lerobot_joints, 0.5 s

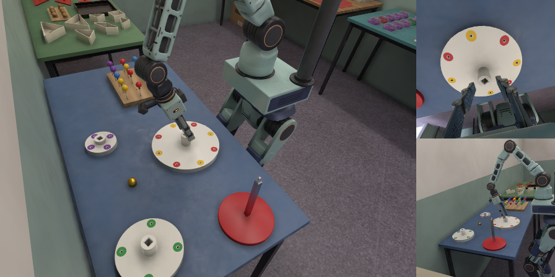R joints 3 37 11 118 -5 48 11, 346 49 86, -37 0 -93, 1 -100 0, 58. Torso joints 381. Base. Camera 648 637 701, -40 -59 -70, -86 51 7
{"j1.pos": 2.8, "j2.pos": 36.7, "j3.pos": 11.3, "j4.pos": 118.0, "j5.pos": -5.4, "j6.pos": 47.8, "j7.pos": 11.4, "grip.pos": 42, "t1.pos": 380.7, "forward.pos": 0.0, "left.pos": 0.0, "turn_left.pos": 0.0}

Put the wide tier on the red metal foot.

{"j1.pos": 2.0, "j2.pos": 41.5, "j3.pos": 10.3, "j4.pos": 117.4, "j5.pos": -6.3, "j6.pos": 43.6, "j7.pos": 11.9, "grip.pos": 42, "t1.pos": 380.8, "forward.pos": -0.1, "left.pos": 0.0, "turn_left.pos": 0.0}
